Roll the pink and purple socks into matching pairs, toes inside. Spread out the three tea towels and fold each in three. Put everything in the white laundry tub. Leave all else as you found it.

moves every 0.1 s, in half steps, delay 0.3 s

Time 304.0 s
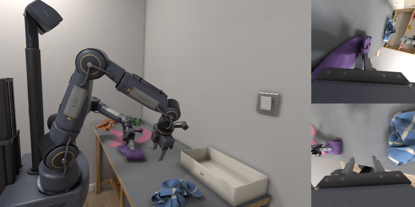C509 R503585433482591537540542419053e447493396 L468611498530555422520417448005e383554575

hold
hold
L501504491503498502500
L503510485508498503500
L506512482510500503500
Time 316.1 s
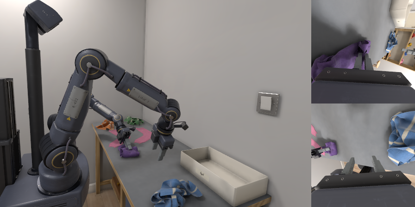C509 R503585433482591537540542419053e447493396 L464613506545561435535421449008e372546574

hold
hold
L497504508497502498500
L493508513494502495500
L493506510
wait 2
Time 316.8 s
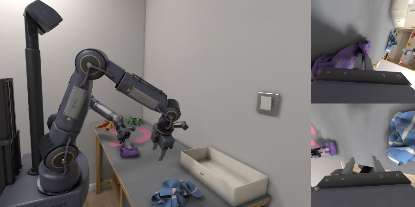C509 R503585433482591537540542419053e447493396 L463614507545560434533420450008e370550575

hold
hold
L504492495500500500540
L507484490500500500540
L507482487500500500540
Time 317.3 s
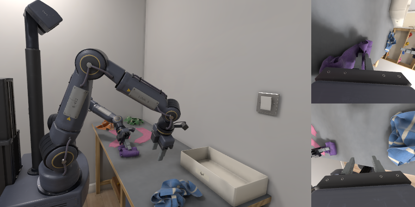C509 R503585433482591537540542419053e447493396 L463614508545558433533419452008e369551575

L504482488500500500540
L504486491500500500534
L503488492
hold
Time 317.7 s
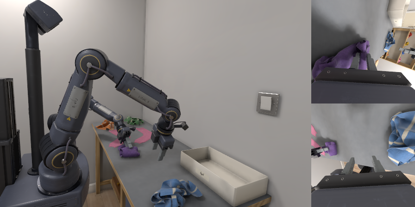C509 R503585433482591537540542419053e447493396 L464611506545559433533419451035e371548575

hold
hold
hold
hold
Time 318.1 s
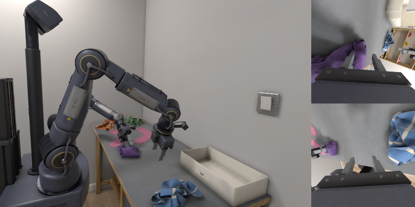C509 R503585433482591537540542419053e447493396 L465609505545559433533419451055e372547574

hold
L493494510
L485488521
L477480532
L474474533502500501500
L481470523508500506500
L492472511516500512500e504442481
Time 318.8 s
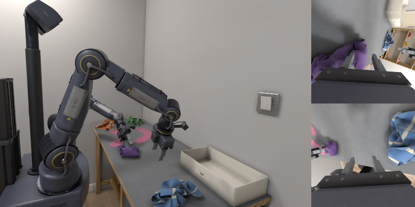C509 R503585433482591537540542419053e447493396 L463608508545559433533419451055e366547574

L500474500523500516500e527424470
L502474494526500519500
L504474491527500517500
L504478491527500517500
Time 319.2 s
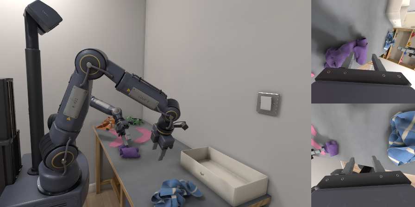C509 R502585433482591537540542419053e447493396 L460602513542567438538426445055e366534570

L504484491529500518500
L504490491528502520500
L504496488527502517500
L504500488527502517500
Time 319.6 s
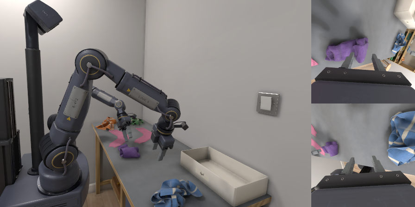C509 R503585433482591537540542419053e447493396 L461597511531583454547444431055e375518559

L502500487529502518500
L503502485527504517500
L505502484527504517500
L506500482528502516500
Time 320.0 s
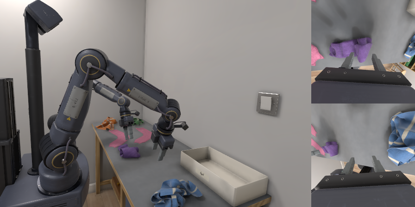C509 R503585433482591537540542419053e447493396 L462597509518594472552467421055e386511551

L508500481528502516500e564502470
L506500482527504517500e567508469
L504502481525504516500e565508465
L505500479524502515500e559508463
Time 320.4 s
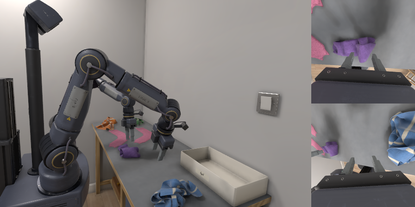C509 R503585433482591537540542419053e447493396 L464597505505600493553491416055e399510544

L503500485519502511500
L501500491511502508500
L501500496
hold
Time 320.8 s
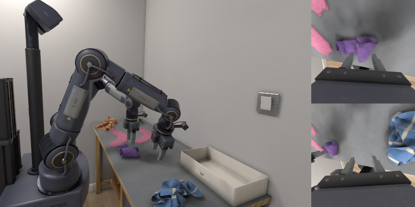C509 R503585433482591537540542419053e447493396 L465597501493599511551513415055e411511536

L498498499501500498500
hold
hold
L501508488503508502507
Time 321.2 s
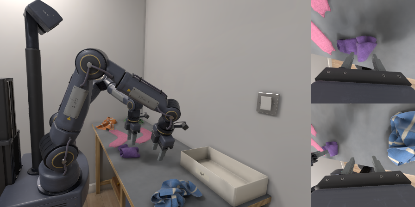C509 R503585433482591537540542419053e447493396 L466598500491598515550517415055e412511535

L505518476508516506500
L507530473513522507500
L508540479515526506500
L504548491512520504500
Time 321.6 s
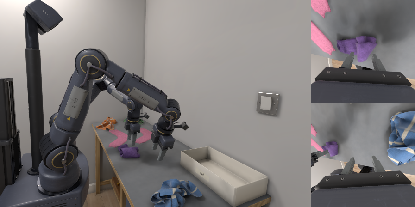C509 R503585433482591537540542419053e447493396 L466599497490598519545521413062e416513533

L499554502508512503500
L493552510e521528505
L492544514500502500500
L496526509
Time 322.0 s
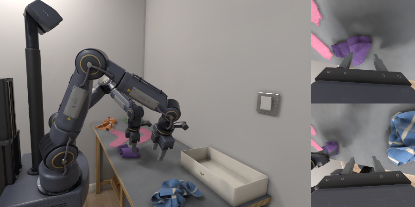C509 R503585433482591537540542419053e447493396 L468608495490595528531530410062e425518527

L498508503
hold
hold
hold
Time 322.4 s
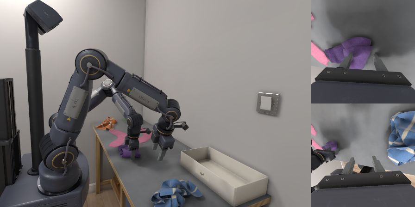C509 R503585433482591537540542419053e447493396 L467616497490595529530531410062e426521529

L498500503500500500460
L496500505500500500460
L495502506500500500460
L496502509
L496502509
L494502508500500500460
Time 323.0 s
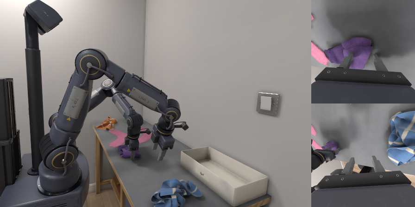C509 R503585433482591537540542419053e447493396 L467616497490595529530531410062e426521529

L495502506500500500490
L496502505498500499490
L498504503498500499493
L498504503500500500493
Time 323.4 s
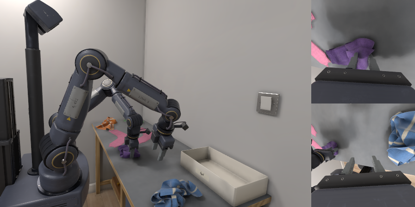C509 R503585433482591537540542419053e447493396 L466617499489595529530531410017e425520530

L496502502500500500491
L497500500500500500492
L497502500500500500495
L499502502500500500494
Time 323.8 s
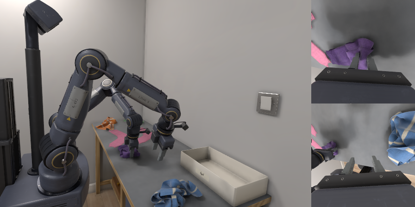C509 R503585433482591537540542419053e447493396 L466617500490595529530531410012e425520531

L499502502500500500494
L497502500500500500495
L497502500500500500495
L497502500500500500495
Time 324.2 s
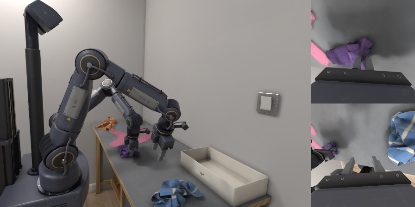C509 R503585433482591537540542419053e447493396 L466617500490595529530531410010e425520530

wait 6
L499498502494500498500
L498492503489498495500
L494486505483496493500
L493480507477496491500
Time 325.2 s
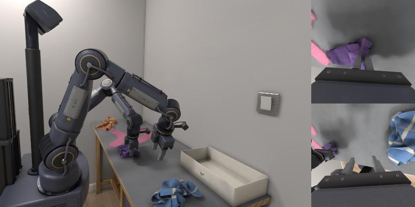C509 R503585433482591537540542419053e447493396 L466616500490595528530530409010e424520531

L493476510471496489500
L492476511469496488500
L491480513469494488500e438498552
L488482513469492488500e438502549
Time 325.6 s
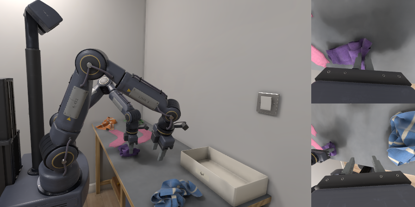C509 R503585433482591537540542419053e447493396 L465613501496599512534512407009e415517539

L488482516471490486500e436500545
L488482516471490486500e434502541
L488486516471490486500e435508539
L487488518469492488500
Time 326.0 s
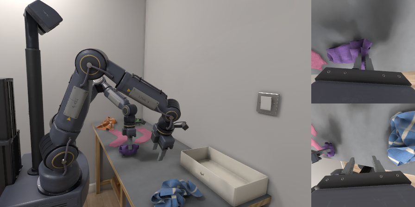C509 R503585433482591537540542419053e447493396 L463608504506599489539488409009e401516549

L485492517471492486500
L486496519471490486500
L485498521472488484500
L485500521473488483500
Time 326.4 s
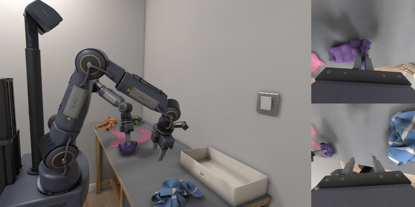C509 R503585433482591537540542419053e447493396 L460606508517594469543465417009e387518557

L485504521473488483500
L484506523473488483500
L485508521473490483500
L487512518473490483500
